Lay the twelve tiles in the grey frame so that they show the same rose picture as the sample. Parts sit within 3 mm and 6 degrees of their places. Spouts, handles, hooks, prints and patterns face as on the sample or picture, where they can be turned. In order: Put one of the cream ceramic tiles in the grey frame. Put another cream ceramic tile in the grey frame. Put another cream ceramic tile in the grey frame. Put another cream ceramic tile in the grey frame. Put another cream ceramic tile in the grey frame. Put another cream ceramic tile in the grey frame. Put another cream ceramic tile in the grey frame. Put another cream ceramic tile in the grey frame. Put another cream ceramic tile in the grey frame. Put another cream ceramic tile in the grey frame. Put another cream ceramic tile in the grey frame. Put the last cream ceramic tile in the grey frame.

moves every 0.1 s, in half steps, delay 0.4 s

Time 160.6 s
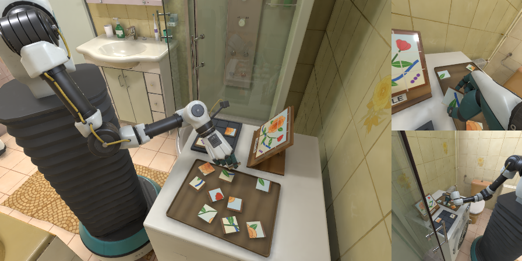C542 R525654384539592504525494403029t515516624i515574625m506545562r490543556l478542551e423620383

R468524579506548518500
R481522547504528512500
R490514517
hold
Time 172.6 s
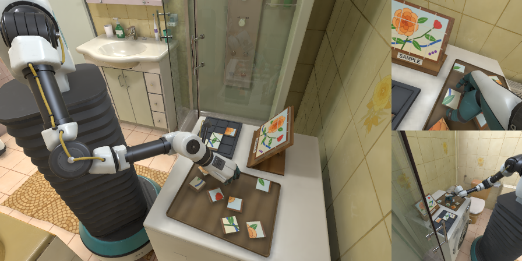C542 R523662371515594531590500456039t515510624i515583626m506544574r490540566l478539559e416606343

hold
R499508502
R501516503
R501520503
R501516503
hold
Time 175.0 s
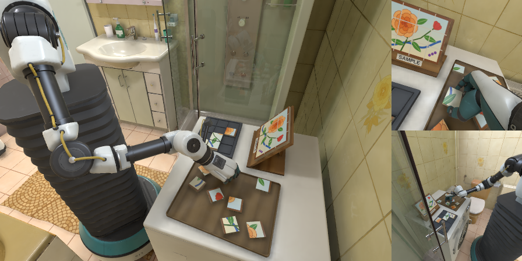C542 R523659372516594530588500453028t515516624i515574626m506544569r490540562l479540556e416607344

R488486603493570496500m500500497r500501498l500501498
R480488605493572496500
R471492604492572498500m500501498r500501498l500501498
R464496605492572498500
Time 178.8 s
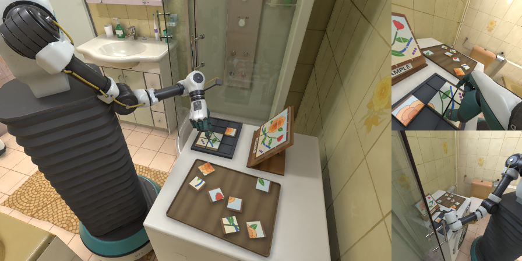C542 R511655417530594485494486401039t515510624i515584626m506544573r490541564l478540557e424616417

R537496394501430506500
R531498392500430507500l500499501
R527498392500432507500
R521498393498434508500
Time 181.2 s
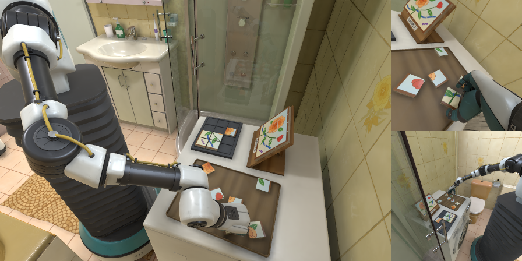C542 R521662325497599514599500517039t515510624i515583626m506544574r490541566l478539560e428576324

R497494505
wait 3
R499504502
R498514503
R498520503
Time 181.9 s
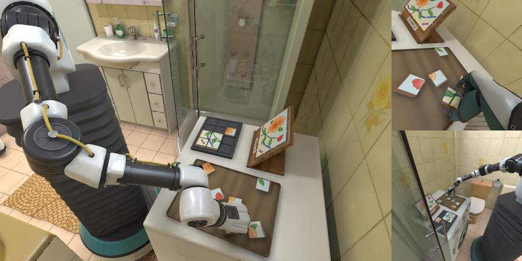C542 R521662326497599514599501516039t515510624i515583626m506544574r490541566l478539560e428576324

R499516506
hold
R498500503
hold
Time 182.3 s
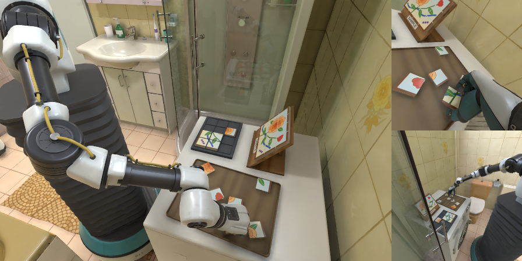C542 R521664326497599514599500516039t515510624i515583626m506544574r490541566l478539560e428579326

hold
hold
R498496503t500511500i501489500
hold
Rt500511500i500489500
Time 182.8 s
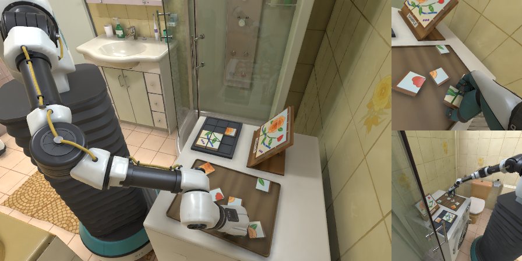C542 R521666326497599514599500517038t515510624i515583626m506544574r490541566l478539560e428581327

R498496503t500499500i500497500
R498490503t500504499i500492498m500500499r500500499l501501499
R499484502t501510498i502487497m500500497r500500497l501500497
R499472502t501515497i502485497
R498462503m500500497r500500497l501500497
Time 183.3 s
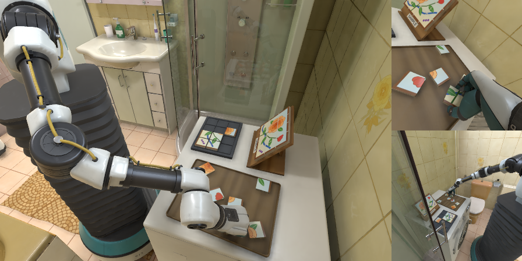C542 R521666326497599514599500517028t515517625i515577626m506543574r490541566l478539560e428581327

R496462518t501516498m500500497r500500497l501501497
R495466535m500500497
R492472563500502500500i501485497m500500497r500500497l500500498
R491476586m500500497r500500497l500500498
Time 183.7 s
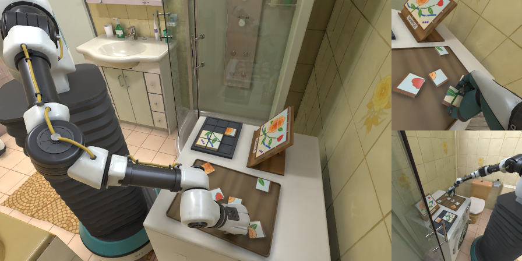C542 R521662326497599514599501516028t515517624i516574625m506544571r490540563l479539557e428576324

R488480610500504500500
R485482623m500500497r500501497l500501498
R484484629501506498500
R486486630501508498500
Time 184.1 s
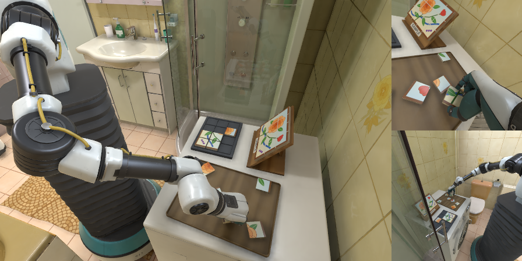C542 R520657335497599513599501516027t515517625i515574625m507544567r490540560l479540554e427569321

R487488631500512500500m500501498r500501499l500501499
R489490632500512500500
R489492632500514500500
R489496632500514500500r500501499
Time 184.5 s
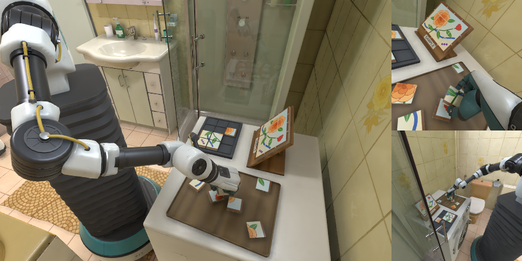C542 R518655358498599514599500512027t515517625i515574625m507544564r490541557l478540552e422579323

R489498632500518500500
R487500631500518500500
R486500633500520500500
R486502633500522500500
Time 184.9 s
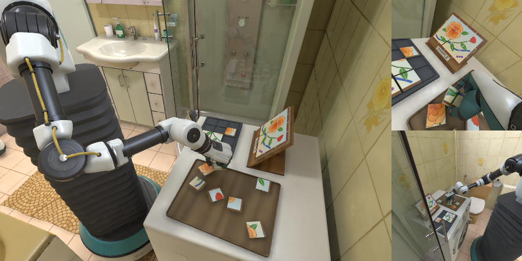C542 R515654383499599514600500503028t515517625i515574625m507545563r490542557l478541551e418604341

R486506633500526500500
R487510631500528500500
R487514631500528500500
R487518624500526500500
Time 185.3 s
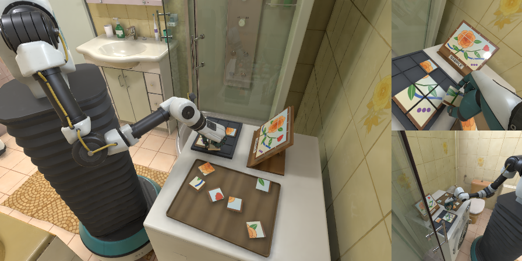C542 R513654408501599514600500490028t515517625i515574625m507545563r490543556l478541551e414621374

R489522594500520500500
R493522557498514499500
R497514524
hold
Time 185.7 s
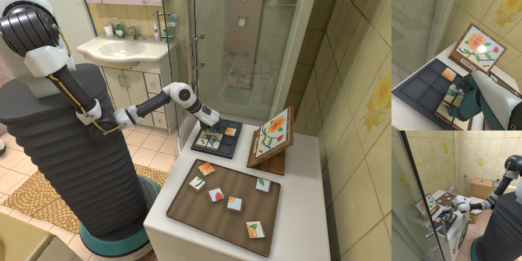C542 R511657432503599514596500473028t515517625i515574625m507545563r490543556l478541551e410623406

hold
hold
hold
hold
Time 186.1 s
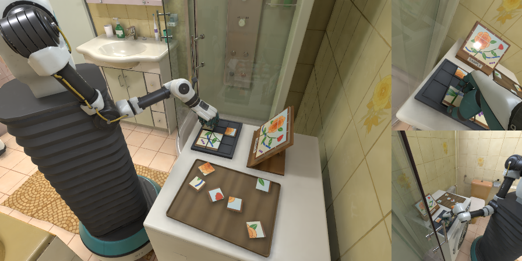C542 R510660440505599513594500466028t515517625i515574625m507545563r490543556l478541551e410622413

hold
R498498499
R499498497
hold
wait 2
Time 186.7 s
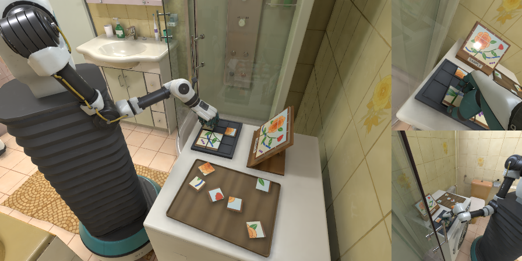C542 R510660440505599513594500467028t515517625i515574625m507545563r490543556l478541551e409622413

R496502502
R496508502
R496514502
R498514503
hold
R499500502502500501500
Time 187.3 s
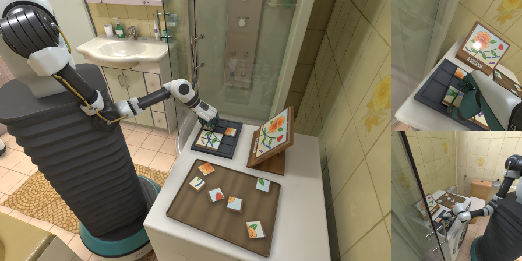C542 R510661439505599513594500467028t515517625i515574625m507545563r490543556l478541551e409622413

R497498501
hold
hold
hold
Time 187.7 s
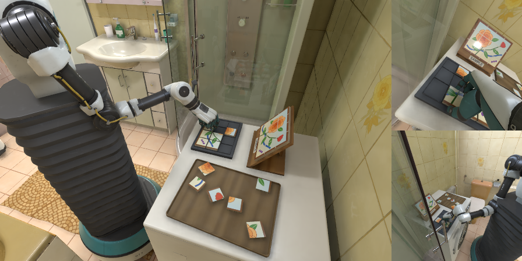C542 R510663440505599513594500467028t515517625i515574625m507545563r490543556l478541551e409622413

Rt500511498i502489498
R499500502t500504500i501496500
Rt500499500i500501500
R499496502t500497500i499503500
R497478501t500495500i499505500
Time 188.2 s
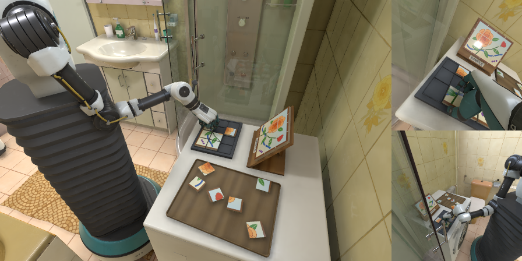C542 R510663439504599513594501467028t515517625i515575625m507545563r490543556l478541551e409622413

R497460498t500493500i500508500m500499505r500499502l500499501
R499456483499504497500t500496500m500498507r500498506l501498505
R498466461500512493500i500503500m500499509r500499505l500499504
R497478425502522489500r500499503l500499503
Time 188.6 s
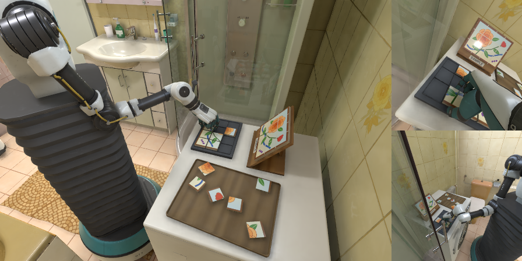C542 R510663439504599513594501467033t515514625i515578625m507545563r490543556l478541551e409622413

R495484398504530486500m500501504r500500502l500500502
R497490383507536485500t500501500r500500502
R496494380506538487500m500500502r500500502
R497496383506536490500r500500502l500500502
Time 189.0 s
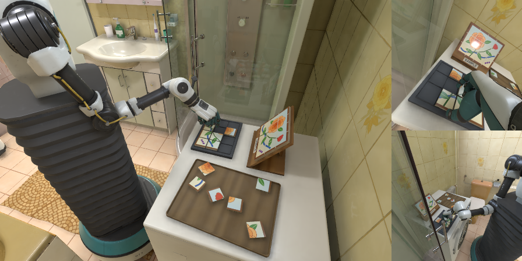C542 R510656433509599513592497460039t515510625i515583625m507543572r490541561l478540555e408623409

R497498383507536493500r500500502
R498500381506536494500r500500502
R498502381507536497500l501500501
R499502384506536499500
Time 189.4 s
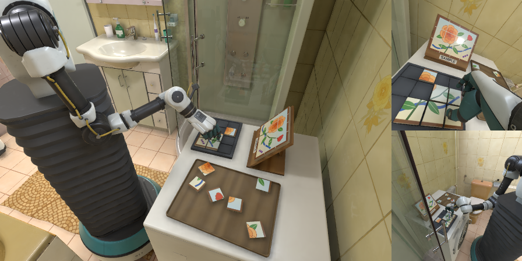C542 R510655410520597514579492440038t515510625i515583625m507543574r490541564l478540557e406625391

R499504384504536500500l501500501
R499506384503536502500
R500510385503536507500
R501512383504536509500
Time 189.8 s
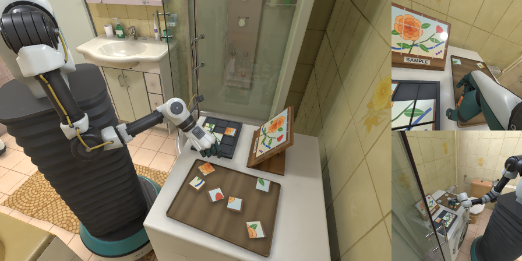C542 R511656387526596514563494423038t515510625i515583625m507543574r490541565l479539559e407622371

R502516391504534509500
R500518416500528507500
R498516450499518506500
R498508480
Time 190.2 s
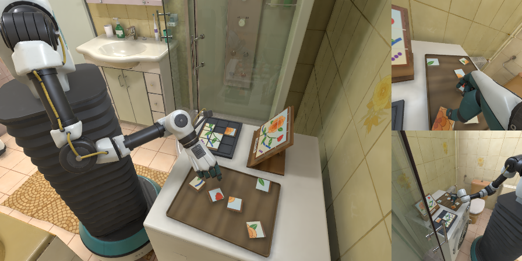C542 R511658365526596510543498410038t515510625i515583625m507543574r490541566l479539559e412615354

hold
R499498502500500500500
hold
hold
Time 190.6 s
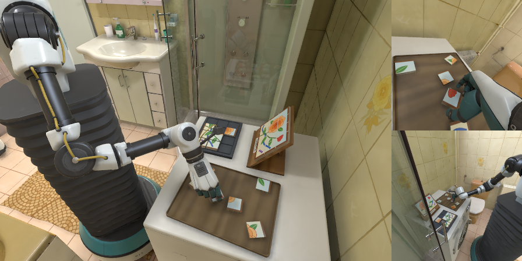C542 R511662352523597507531500405038t515510625i515583625m507543574r490541566l479539559e415610348

R501510503
R502520504
R502522504
R502514504
hold
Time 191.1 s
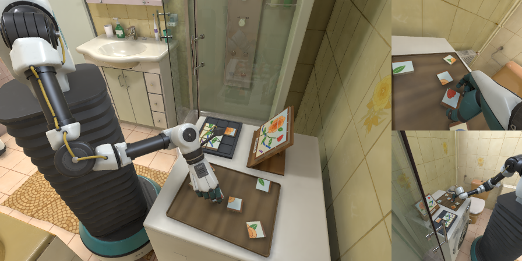C542 R511662352523597507531500405038t515510625i515583625m507543574r490541566l479539559e415610348

R499502502
hold
hold
Rt500499500
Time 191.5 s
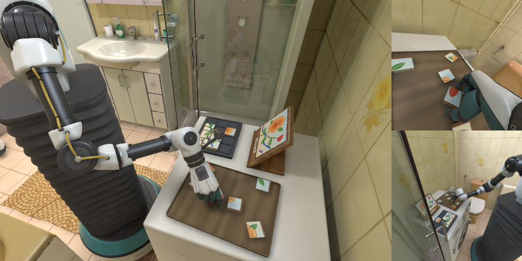C542 R512666352523597508531500405038t515511624i515583625m507543574r490541566l479539559e415612351

Rt500511500i500488500
R499500502
Ri501488500
R499500502t500502500
R499498502t500504499i501493499m500500499
R499492502t500510498i501488497m500500497r500500497l500500497
